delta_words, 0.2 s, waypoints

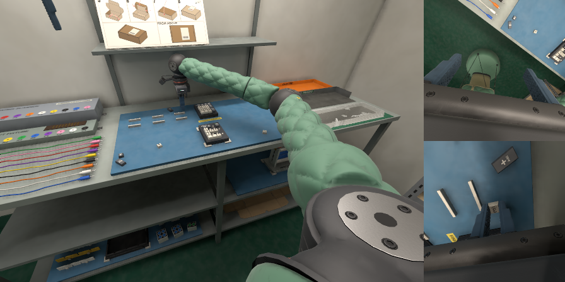R -153 416 857, 0 100 0, -28 0 96, 17. L -349 26 374, 0 100 0, 77 0 64, 110. Base. Camera 461, 0 60 80, 100 0 0

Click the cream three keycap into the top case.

R right 26 up 5 near 47 ccw 16 close 5 L right 1 up 1 near 1 B500500500
